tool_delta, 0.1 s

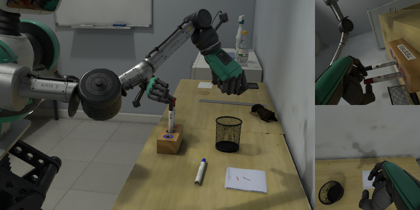R 200 278 983, 5 91 41, 74 24 -63, 15, tips 18 26 106, 18 68 107, 6 43 74, -10 41 66, -21 39 60. L 54 369 1171, 84 28 -46, 41 24 88, 11, tips 17 -29 106, 18 -66 108, 7 -43 73, -10 -39 63, -21 -39 57. Base. Camera 1259, 0 31 95, 100 0 0

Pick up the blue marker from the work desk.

R489501509498497495501t500500500i500500500m500500500r500500499l500500499 L492494481499500496504t500503500i500498499m500500500r500500501l500500502 B500500500
